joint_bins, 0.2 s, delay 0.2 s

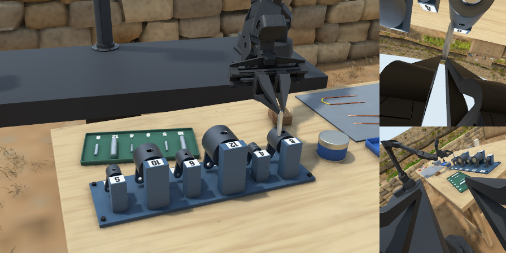R joints 4 -24 163 106 71 51, 262 -272 197, 36 93 -8, 91 -37 -20, 66. L joints 30 17 119 -137 36 149, 562 277 137, 96 -8 -28, 9 100 2, 8. Camera 1215 -41 480, -86 20 -48, 22 97 1

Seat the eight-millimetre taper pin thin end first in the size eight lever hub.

128 128 128 128 128 128 255 127 127 126 133 122 125 0
